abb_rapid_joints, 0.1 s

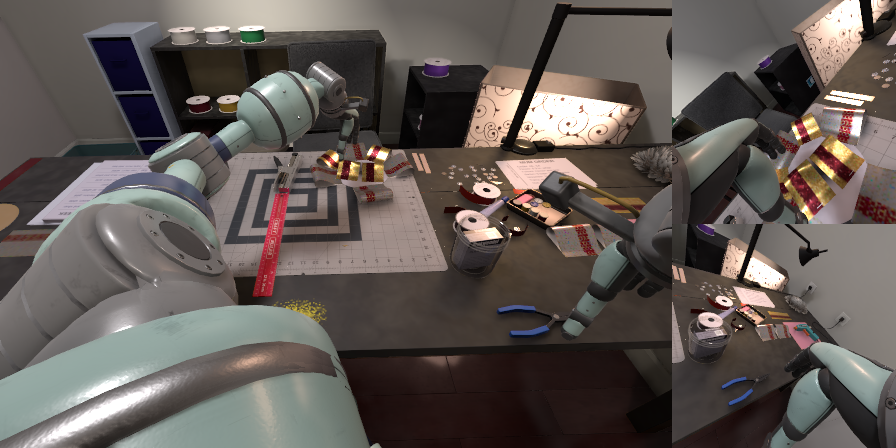R joints 96 11 -84 116 -119 102 -80, 450 60 190, 0 0 -100, 100 0 0, 96, tips 15 -12 123, 21 106 124, 4 106 125, -13 107 122. L joints 35 68 -18 76 50 -69 28, 555 657 89, -1 1 -100, -83 -55 0, 80, tips 15 1 124, 21 -94 125, 4 -94 125, -12 -95 122. Torso joints 290. Camera 97 68 491, 43 60 -67, 81 -59 -1
T_ROB_R: MoveAbsJ [95.6,11.3,-84.4,115.8,-119.3,102.0,-80.2], vmax, fine, tool0;
T_ROB_R: g_MoveTo 96.0;
T_ROB_R: Set_thumb [14.9,-12.0,123.1];
T_ROB_R: Set_index [21.1,105.6,124.2];
T_ROB_R: Set_middle [3.9,106.3,125.3];
T_ROB_R: Set_ring [-12.6,106.7,121.6];
T_ROB_L: MoveAbsJ [34.7,67.8,-17.7,75.6,50.2,-69.4,27.8], vmax, fine, tool0;
T_ROB_L: g_MoveTo 80.2;
T_ROB_L: Set_thumb [14.6,1.0,124.5];
T_ROB_L: Set_index [21.1,-94.2,125.5];
T_ROB_L: Set_middle [3.9,-94.2,125.0];
T_ROB_L: Set_ring [-12.4,-94.7,121.9];
Set_torso [289.7];

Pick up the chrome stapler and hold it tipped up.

T_ROB_L: MoveAbsJ [29.9,70.9,-15.5,76.0,56.2,-64.8,21.1], vmax, fine, tool0;
T_ROB_L: g_MoveTo 80.7;
T_ROB_L: Set_thumb [14.8,1.2,125.0];
T_ROB_L: Set_index [21.2,-94.7,125.0];
